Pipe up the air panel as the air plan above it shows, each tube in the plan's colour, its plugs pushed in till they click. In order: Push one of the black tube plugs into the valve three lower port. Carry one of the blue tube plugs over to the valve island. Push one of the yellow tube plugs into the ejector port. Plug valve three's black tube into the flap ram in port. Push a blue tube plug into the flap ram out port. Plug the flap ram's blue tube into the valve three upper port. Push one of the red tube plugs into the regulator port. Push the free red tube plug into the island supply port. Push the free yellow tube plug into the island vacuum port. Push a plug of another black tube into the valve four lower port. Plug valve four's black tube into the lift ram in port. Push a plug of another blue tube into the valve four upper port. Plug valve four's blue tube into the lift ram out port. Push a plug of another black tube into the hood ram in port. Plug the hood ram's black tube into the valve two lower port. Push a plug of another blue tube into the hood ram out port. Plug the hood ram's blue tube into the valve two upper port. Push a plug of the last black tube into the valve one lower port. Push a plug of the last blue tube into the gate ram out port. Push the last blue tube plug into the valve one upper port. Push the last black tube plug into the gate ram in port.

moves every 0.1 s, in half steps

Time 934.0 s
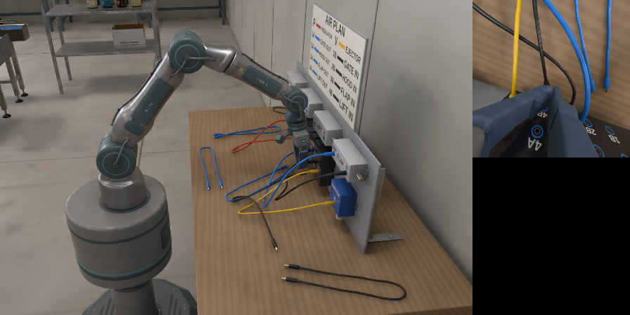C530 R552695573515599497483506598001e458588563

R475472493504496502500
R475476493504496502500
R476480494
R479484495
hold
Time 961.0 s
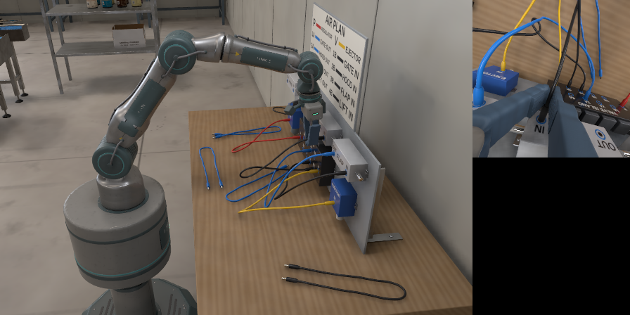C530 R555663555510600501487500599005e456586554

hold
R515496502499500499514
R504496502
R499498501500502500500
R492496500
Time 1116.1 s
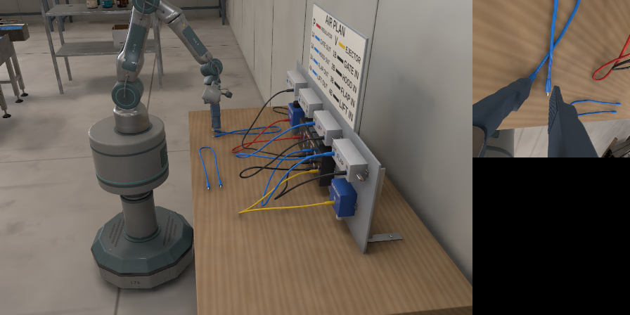C530 R474704671509591459521458412036e407573695

R520492471493484498500
R512494481
R506496492
hold
hold
hold
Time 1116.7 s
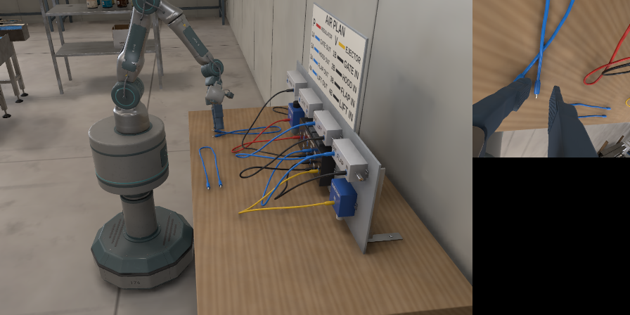C530 R477703667512590457524456414036e408573694

R504508504501500499475
R508516509503500500500
R507520507503500500500
R504520504
R501518501
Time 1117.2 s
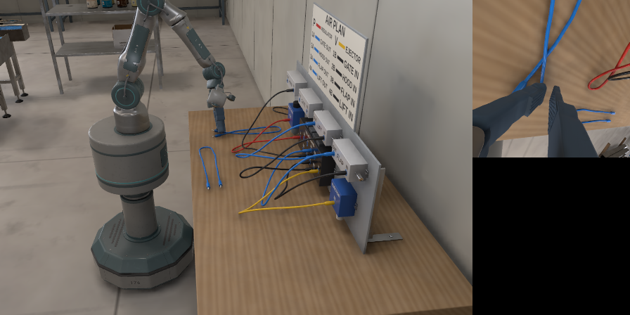C530 R479708668512590459524457413011e412574694

R499518501
R499516501
R499514501
hold
hold
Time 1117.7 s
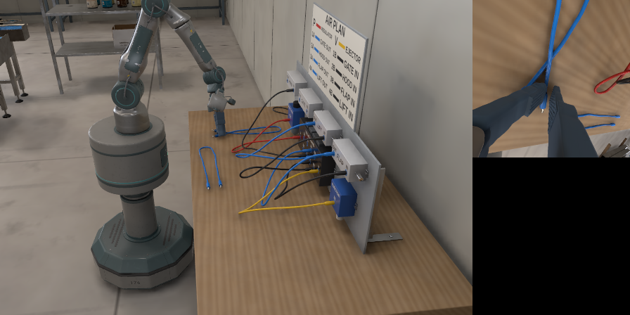C530 R479712669512590459524457413011e416576694

hold
hold
hold
R499498499
hold
R499498499
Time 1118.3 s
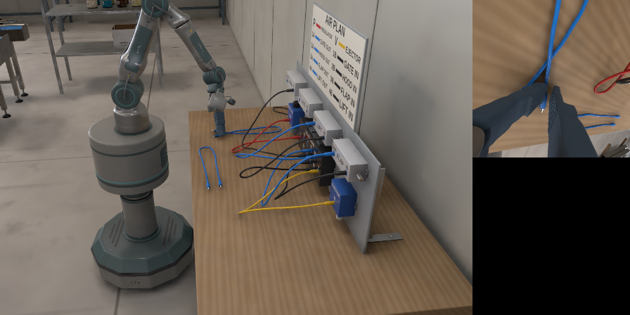C530 R479712668512590459524457413011e416576694

hold
hold
hold
R499502501501502501500
R499506501
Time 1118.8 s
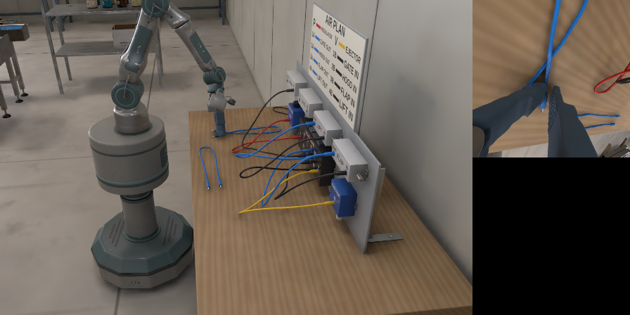C530 R479712668511591459524458413011e417576694

R499508501
R497506500
R497504500
R499506499500500500495
hold
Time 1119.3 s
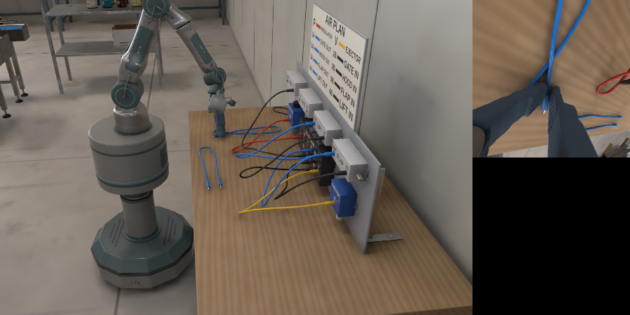C530 R479713669511591459524458412010e418577694

R499506499
R497506500
hold
R497506500500500500497
hold
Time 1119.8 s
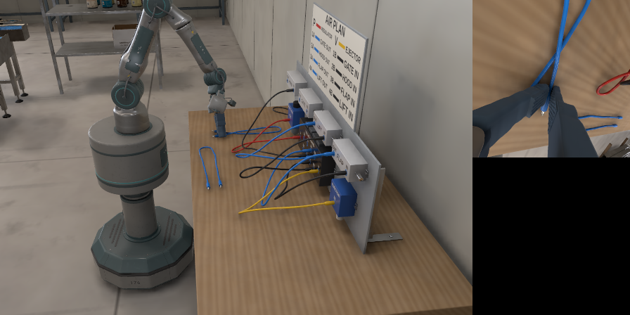C530 R479714669511591459524458413007e418577694

R497496500
R497486500
R497472500
R497464500
R497468500
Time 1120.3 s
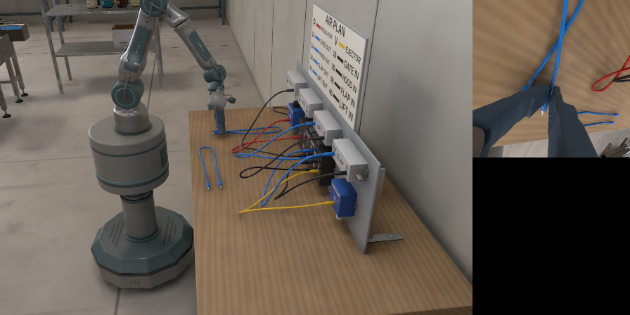C530 R479709669511591459524458413006e414575694

R500476500
R500486500
hold
hold
R497510500503504500500
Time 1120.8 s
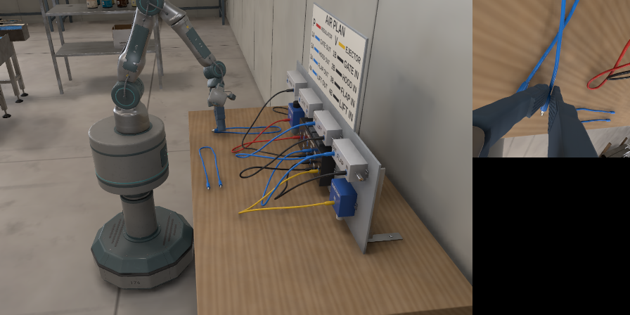C530 R479706669511591459524458413006e411574694

R496522498506506500500
R497526497506506500500
R497522497503504500500
R499516499503502500500
R499510501503502500506
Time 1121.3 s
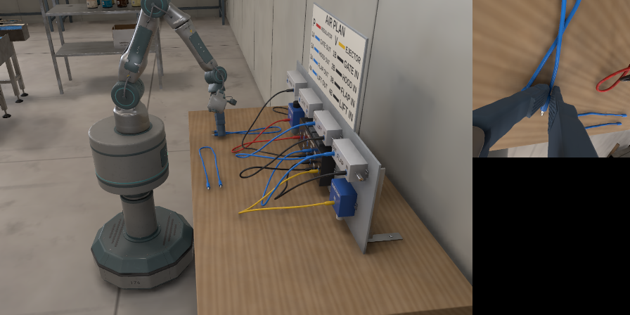C530 R479712668508592462520462410006e417576693

hold
hold
hold
R499498499
R499500499
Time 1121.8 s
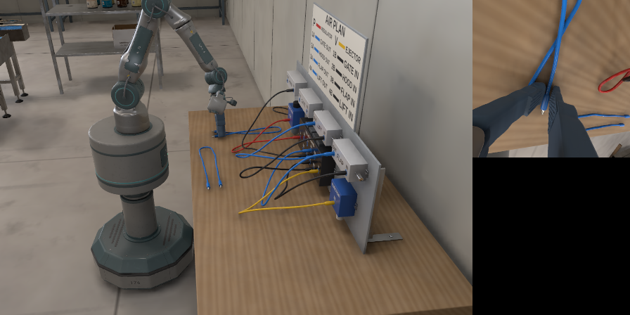C530 R479713668508593463520462410012e417576693

R499500496
hold
hold
R499498501
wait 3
R497500500
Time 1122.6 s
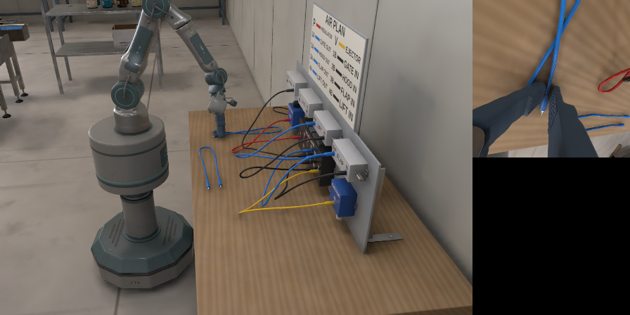C530 R479713668508593463520462410012e417577693

R499504501
R499506501
R499508501
hold
hold
R500508500499500499494
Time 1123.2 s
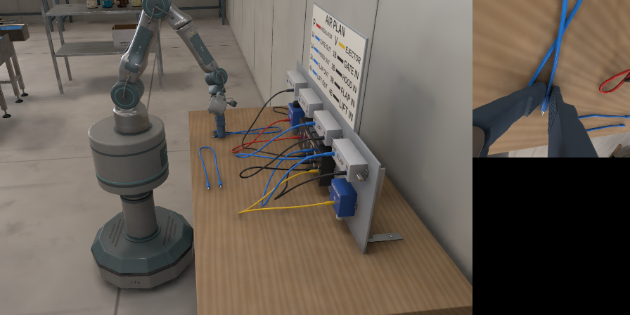C530 R479714668508593463520462410011e418577693

hold
hold
R500506500
hold
hold
R500500500
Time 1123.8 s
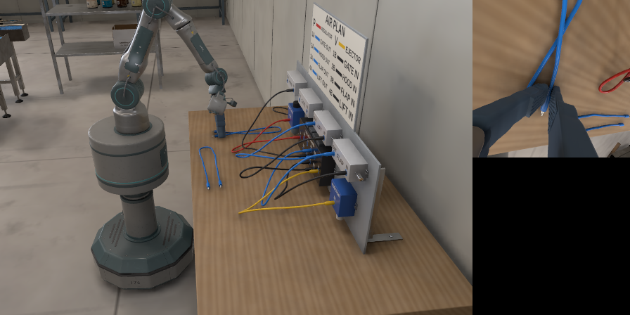C530 R479714668508592462520461410008e418577693

R500488500
R497476500
R496464501
R497466500
R500474500
